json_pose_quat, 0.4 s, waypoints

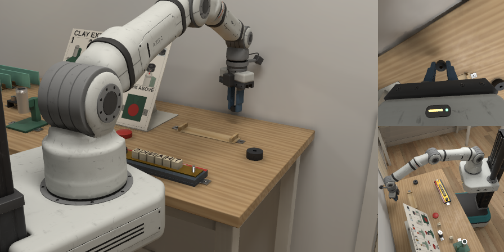R 760 223 63, 0 0 -100, -12 -99 0, 25. Base. Camera -341 -649 513, 67 66 -35, 70 -71 2
{"arm": {"position": [0.760, 0.223, 0.063], "rotation": [0.001, -0.998, 0.059, -0.002], "gripper": 0.025}, "base": [0.000, 0.000, 0.000]}

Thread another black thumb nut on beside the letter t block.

{"arm": {"position": [0.665, 0.179, 0.093], "rotation": [0.001, -0.938, -0.348, 0.001], "gripper": 0.000}}
